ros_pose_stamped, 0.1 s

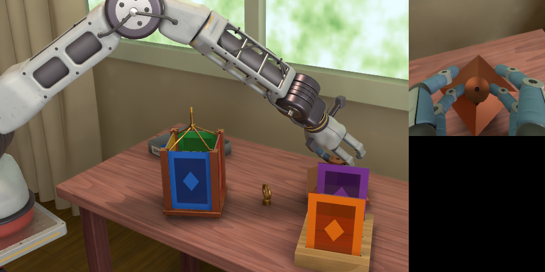R 975 -452 103, 64 -7 -76, -11 -99 0, 59, tips 18 -37 146, 18 38 147, -18 26 146, -18 -27 147. Base. Camera -28 -1025 658, 63 66 -40, 71 -70 -4
pose: {position: {x: 0.9752, y: -0.4520, z: 0.1029}, orientation: {x: 0.937, y: -0.053, z: 0.345, w: 0.018}}
gripper: {position: 0.0592}
thumb: {thumb_x: 0.0184, thumb_y: -0.0372, thumb_z: 0.1462}
index: {index_x: 0.0184, index_y: 0.0380, index_z: 0.1470}
middle: {middle_x: -0.0184, middle_y: 0.0265, middle_z: 0.1464}
ring: {ring_x: -0.0184, ring_y: -0.0270, ring_z: 0.1468}
base: {forward: 0.0000, left: 0.0000, turn_left: 0.000}

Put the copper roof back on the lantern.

pose: {position: {x: 0.9630, y: -0.4413, z: 0.1449}, orientation: {x: 0.937, y: -0.053, z: 0.344, w: 0.018}}
gripper: {position: 0.0596}
index: {index_x: 0.0184, index_y: 0.0378, index_z: 0.1470}
middle: {middle_x: -0.0184, middle_y: 0.0091, middle_z: 0.1406}
ring: {ring_x: -0.0184, ring_y: -0.0091, ring_z: 0.1409}
